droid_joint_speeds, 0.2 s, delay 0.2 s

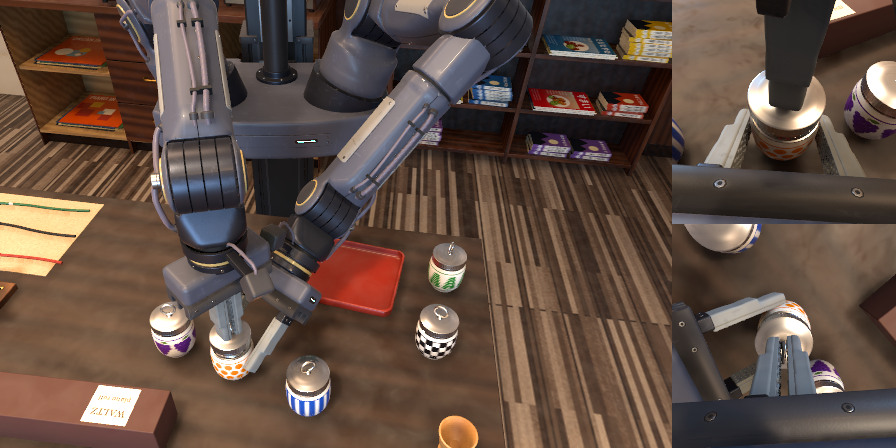R joints -29 71 -31 55 12 63 -30, 617 -42 868, 0 0 -100, 65 -76 0, 5. L joints 10 72 24 92 -6 -20 -53, 612 -38 815, 61 -55 -56, -67 -74 0, 54. Torso joints 529. Camera 1036 54 1371, -77 6 -63, 6 100 3

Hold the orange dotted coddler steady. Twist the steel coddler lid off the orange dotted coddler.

[0.00, 0.00, 0.00, 0.00, 0.00, 0.00, 0.00, 1.00, 0.00, 0.00, 0.00, 0.00, 0.00, 0.00, 0.00, 0.60, 0.000]
